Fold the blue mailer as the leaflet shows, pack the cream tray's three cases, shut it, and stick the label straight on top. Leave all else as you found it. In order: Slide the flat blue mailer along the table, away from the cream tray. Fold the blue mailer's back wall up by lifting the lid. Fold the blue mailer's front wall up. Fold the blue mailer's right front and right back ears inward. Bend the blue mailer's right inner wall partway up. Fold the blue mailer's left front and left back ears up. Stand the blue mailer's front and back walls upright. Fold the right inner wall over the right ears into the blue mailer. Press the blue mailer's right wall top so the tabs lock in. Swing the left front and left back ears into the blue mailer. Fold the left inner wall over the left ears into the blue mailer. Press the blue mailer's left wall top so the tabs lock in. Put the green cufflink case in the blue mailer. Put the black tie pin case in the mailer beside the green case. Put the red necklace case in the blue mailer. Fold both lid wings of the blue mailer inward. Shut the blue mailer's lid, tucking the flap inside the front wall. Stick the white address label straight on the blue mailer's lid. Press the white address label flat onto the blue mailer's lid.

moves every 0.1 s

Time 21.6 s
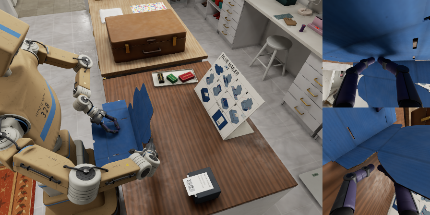C548 R489735396496563577526426562006t500488647i500510647e442663318 L440748430574563475525509596005t500511646i500490646e385699510

R527509485490516498500
R512498482489512496500 L495507499
R496488479489507494500 L496503499499503502500
R479483478491498491500 L499496505495509505500
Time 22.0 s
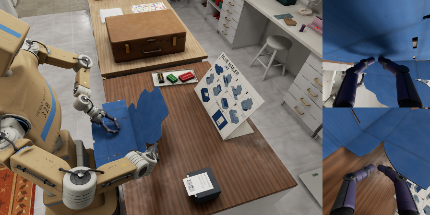C548 R492734387512574567530433568005t500489646i500510647e441659313 L440748430572563472528510595006t500513647i500490646e384699511

R467483478493490489500 L503490513490516508500t500501501
R460486479495481484500 L508488521486520511500t500499500
R456490477498475480500e473490465 L509489522485521515500t500498499
R456496476499471477500 L509491516488513519500
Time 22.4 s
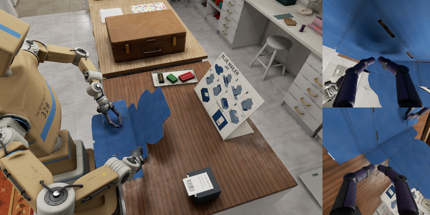C548 R476730377512574566493435575005t500489646i500510647e431653298 L443744436550566444547533582005t500512647i500490646e378695523

R455499476500469475500 L509491510491504523500
R455503478500469473500 L509493502496493526500
R456506480501470472500 L509496496499486528500
R457509481501471472500 L508500495501484526500
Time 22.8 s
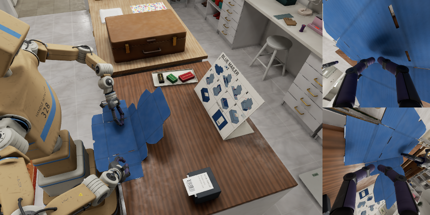C548 R460731369511570570445446563005t500489646i500510647e416656284 L446743437532576443527551582005t500511646i500490646e388686519

R458511482502472473500 L507506496502486522500
R462512485506475477500 L504513498502492513500
R467514487510478481500 L501518500501496506500
R471517488514480486500 L499513501
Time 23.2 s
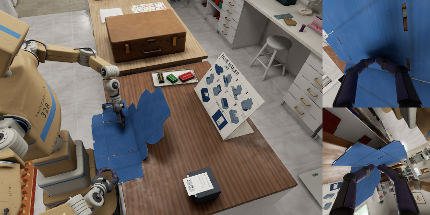C548 R444736362507560579411468532005t500489646i500510647e403659278 L448748436522583448503552585001t500507644i500490646e394685510

R473519489516481489500
R476520489518482490500e517515510 Lt500508504
R478521491519484491500e520524513 Lt500510505
R481522495521488493500 Lt500512505
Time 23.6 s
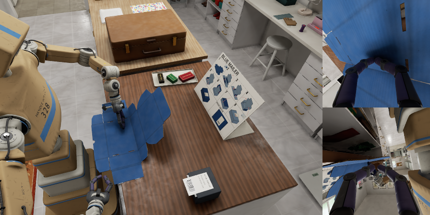C548 R433746358490534593402479498005t500489646i500510647e409665281 L448748436522583449502552585000t500504643i500489647e395685510

R484521500521491494500 Lt500513506
R488513502513494497500 Lt500514506
R493504501505498499500 Lt500516506
R498499501 Lt500517507
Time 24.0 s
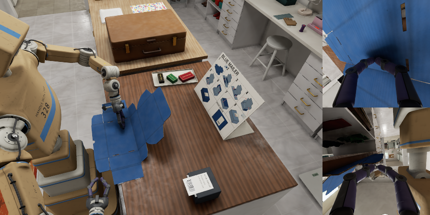C548 R429750358484519597402484487005t500489646i500510647e413679287 L448748436522583448503552585000t500505643i500489647e395685510

Lt500518507
Lt500519507
Lt500520507
R500499501 Lt500521507
R500499502 Lt500522507
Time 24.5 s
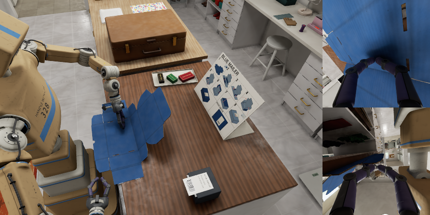C548 R429750358485519597402484488005t500489646i500510647e413679287 L448748435522583448503553585000t500506644i500489647e395685510

Lt500523507
L498506501t500523507
Lt500524507
Lt500525507
R500503503504500500500
R499510508512498499500
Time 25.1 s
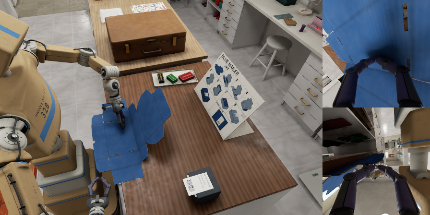C548 R430751359485517597402484487005t500489646i500510647e413681288 L448748435522582448503553585002t500508644i500489647e395685510

R495516512518498498500 Lt500525507
R490517521517499499500
R488514532513500500500
R487507546508500500500
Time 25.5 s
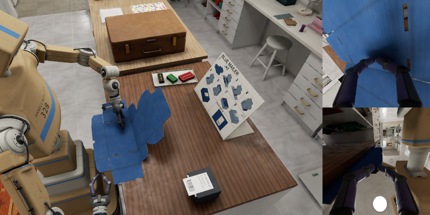C548 R427757367482495598402489482005t500489646i500510647e406704300 L448748435522582448503553585002t500508644i500489647e395685510

R487500554 Lt500525507
R489495550500500501500
R491491541499501503500 Lt500526507
R495488525497501509500
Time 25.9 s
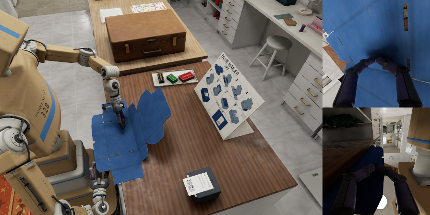C548 R422756387483492598402488482005t500489646i500510647e411705305 L448748435522582448503553585002t500508644i500489647e395685510

R497484513495501515500 Lt500526508
R499483504493502521500e510479487
R501482502492503526500
R503482503491504529500 Lt500526507
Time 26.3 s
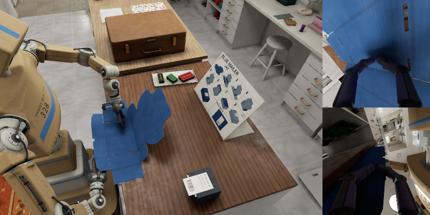C548 R422751390486496599408463486004t500489646i500510646e415697300 L448747435522582448503553585003t500509645i500489647e395684510

R505482504490504531500
R507483504490504532500i500502500
R508483504490505533500i500502501
R510485505490506532500t500501500i500503501
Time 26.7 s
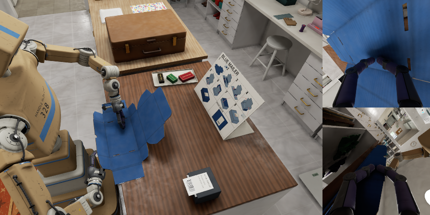C548 R425744391493507600438421501003t500488646i500508646e415688294 L448747435522582448503553585003t500509645i500489647e395684510

R512486506489506533500
R513488506489506533500i500504502
R514489506488507532500i500505502
R515492506487508531500 Lt500525506
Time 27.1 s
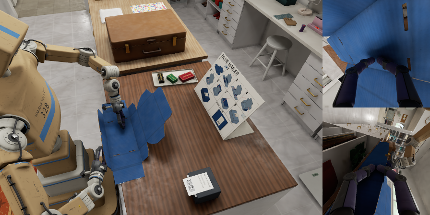C548 R429741393496519598476404517003t500489646i500509646e415681290 L448747435523582448503553585003t500509645i500489647e395684510

R516493507486508531500i500505502e509485500
R517496507485509530500i500505502e512486503
R517498507484510529500i500505502
R517500507484511529500i500505502
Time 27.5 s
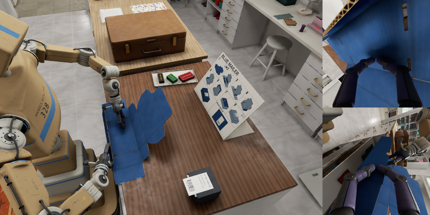C548 R436740395495539592527412539004t500489646i500510646e419676291 L448747435523582448503553585003t500509644i500489647e395684510

R515501506486510525500
R505501502495504506500i500505502
R495500498506497487500
R488499496512492477500t500499500 Lt500525507
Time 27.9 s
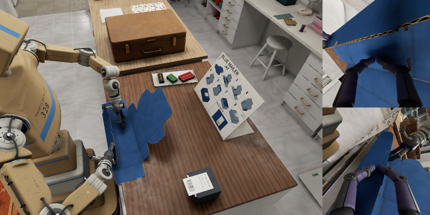C548 R438740396495545589539419543006t500490646i500512647e420675291 L448747435523582448503553585003t500509644i500489647e395684510

R487499495514491474500
R487500495513492475500i500502501
R486501494512493476500i500501501
R484503492509494480500
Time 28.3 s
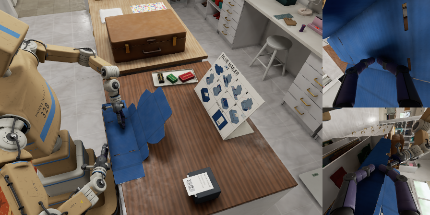C548 R432740394497528596502404528008t500489646i500514648e416679289 L448747435523582448503553585003t500509644i500489647e395684510

R483505488506496485500i500499500 Lt500524507
R485505481502498492500i500498499
R490505472499500498500i500497498
R498501462497501505500
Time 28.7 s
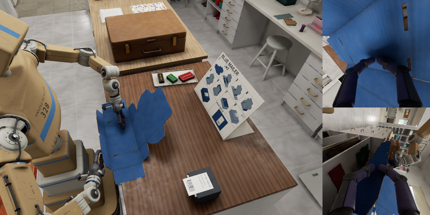C548 R427742385497525597488404524007t500489646i500512647e412678286 L448747435523582448503553585003t500509644i500489647e395684510

R505497454495502512500i500498499
R511494453494503517500
R514493458493504521500
R517492468492505527500
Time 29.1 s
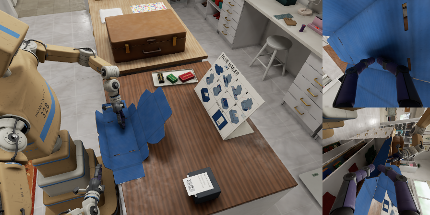C548 R431741366495532595511406532005t500489646i500511647e406668280 L448747435523582448503553585003t500509644i500489647e395684510

R518492481492506531500
R519492490492507533500
R521492494491508535500
R523495501491508536500
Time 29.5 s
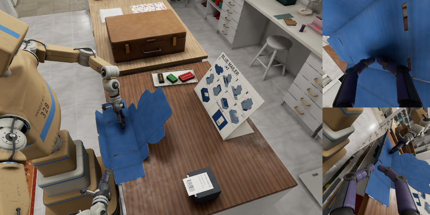C548 R439738359487539591556427539005t500489646i500511646e408666281 L448747435523582448503553585003t500509644i500489647e395684510

R526498508491508536500e529508518
R529502517491509534500
R533506524490509533500 Lt500523507
R531509527491509530500
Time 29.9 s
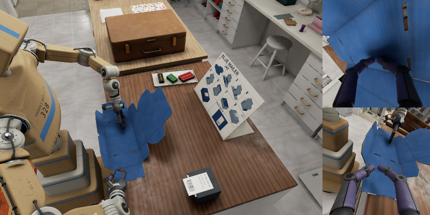C548 R452740365477542588588470537005t500489646i500511646e421671291 L448747435523582448503553585003t500509644i500489647e395684510

R527508525492508525500
R518504518494506518500
R510501510497504510500
R504500505
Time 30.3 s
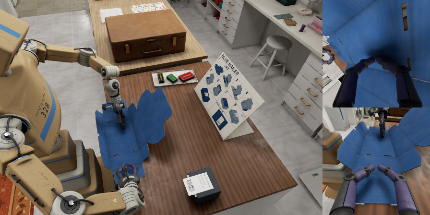C548 R460742373473542587595499530005t500489646i500511646e430675302 L448747435523582448503553585003t500509644i500489647e395684510

hold
hold
hold
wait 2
R498499500
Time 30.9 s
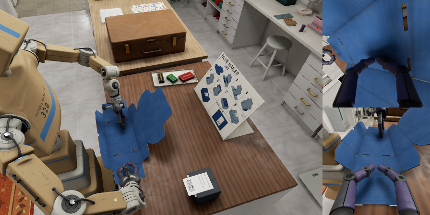C548 R461743373473542587596500529005t500489646i500511646e431675302 L448747435523582448503553585003t500509645i500489647e395684510

hold
R498499500
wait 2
Ri500501500
Rt500486504i500514504 Lt500524507
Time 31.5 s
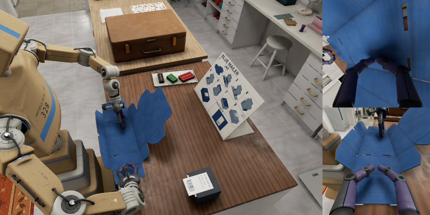C548 R460743373474542587596500529006t500488646i500511647e430675302 L448747435523582448503553585003t500509645i500489647e395684510

Rt500456504i500545504
Rt500432494i500572493
Rt500429478i500568484
Rt500453478i500553477
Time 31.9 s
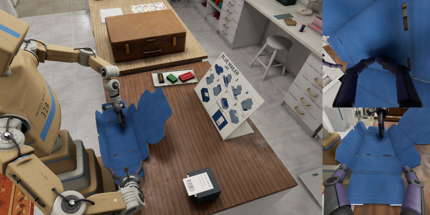C548 R460743373474542587596500529126t500413638i500582642e430675302 L448747435523582448503553585003t500509645i500489647e395684510

Rt500476484
Rt500491493
hold
hold
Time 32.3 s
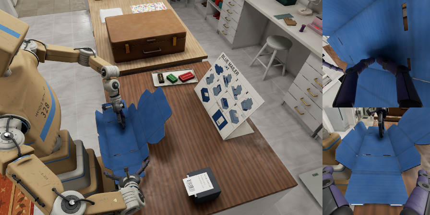C548 R460743373474542587596500529126t500399628i500602629e430675302 L448747435523582448503553585003t500509645i500489647e395684510

hold
R499510507502499500500t500500499
R499520513504499500500
R497520518504499500500
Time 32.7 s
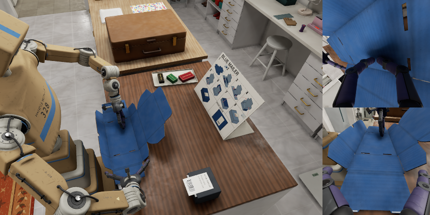C548 R460748376472539588595499531126t500399626i500602629e432679306 L448747435523582448503553585003t500509645i500489647e395684510

R495512519t500506505i500493504
R495503518t500512510i500487508
R495495515500500500500t500512510
R497490509t500502502i500501500
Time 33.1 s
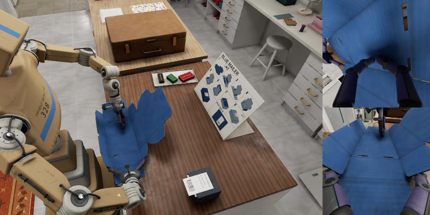C548 R459749383472538588595499531126t500409635i500592635e432683309 L448747435523582448503553585003t500509645i500489647e395684510

R497487506t500500499i500498502
R498486504500500501500t500498498
R499486503t500504502i500491504
R499486502t500504503i500494503
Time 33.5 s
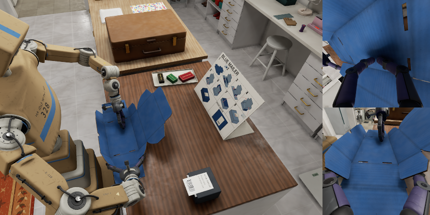C548 R459745384472537588595500531126t500408634i500591637e432681307 L448747435523582448503553585003t500509645i500489647e395684510

R498486503499501501500t500507505i500494502
R499486503
R499487503t500504503i500497501
R498489504t500504502i500496502 Lt500523507
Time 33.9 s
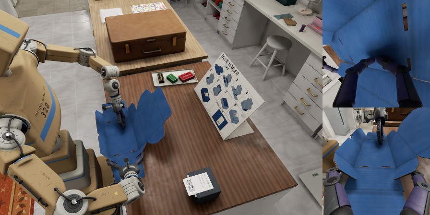C548 R459740385472538588595501530126t500414638i500585638e431679304 L448747435523582448503553585003t500509645i500489647e395684510

R497492505t500504502i500495503
R497495506i500495503
R497496507t500501501i500498501
R497496508499500499500
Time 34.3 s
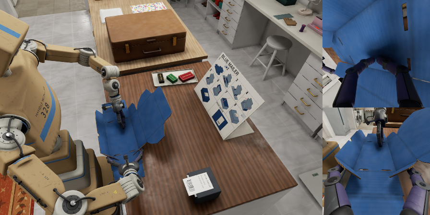C548 R458738387472538588595501530126t500416639i500582640e431678304 L448747435523582448503553585003t500509645i500489647e395684510

R497496508t500501501i500498501
R496497509
R495498511t500502501i500497502e503499502
R494499515499500499500t500503502i500496503
